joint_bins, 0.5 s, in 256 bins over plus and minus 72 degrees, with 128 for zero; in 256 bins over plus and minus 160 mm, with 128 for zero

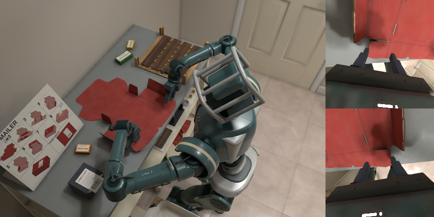R joints 90 56 -98 116 -86 68 -122, 403 -165 57, 0 29 -96, 0 -96 -29, 60. L joints 88 56 -97 116 -86 70 -122, 402 169 55, 0 -27 -96, -1 -96 27, 60. Torso joints 365. Base. Camera -162 762 1365, 34 -51 -79, -84 -55 0

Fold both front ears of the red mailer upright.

122 126 127 126 125 122 127 139 123 126 126 127 125 122 128 139 130 128 128 128
